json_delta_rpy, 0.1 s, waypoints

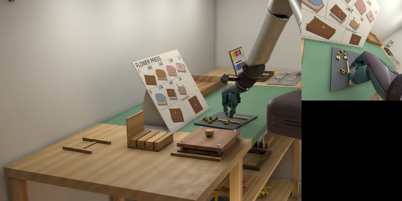R 605 -297 51, 10 -3 -99, 94 -33 11, 5, tips 15 32 124, 15 61 125, 6 44 74, -10 40 66, -21 39 60. Base. Camera -477 1111 505, 72 -66 -22, -68 -73 -4

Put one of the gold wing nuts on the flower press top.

{"arm": {"position": {"x": 0.0, "y": 0.4, "z": -22.8}, "rotation": {"roll": -0.3, "pitch": 0.0, "yaw": 0.0}, "thumb": {"thumb_x": 0.3, "thumb_y": 0.4, "thumb_z": -0.2}, "index": {"index_x": -0.3, "index_y": 0.2, "index_z": 0.4}, "middle": {"middle_x": 0.0, "middle_y": -0.1, "middle_z": 0.0}, "ring": {"ring_x": -0.1, "ring_y": 0.2, "ring_z": 0.0}, "little": {"little_x": 0.3, "little_y": 0.0, "little_z": 0.1}}, "base": {"forward": 0.1, "left": 0.4, "turn_left": 0.0}}
